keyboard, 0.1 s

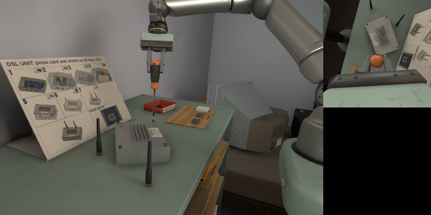R -19 81 761, -2 94 -35, -100 0 6, 32. Base. Camera 322, 1 28 96, 100 -4 0

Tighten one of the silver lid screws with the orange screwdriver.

> f5 x1
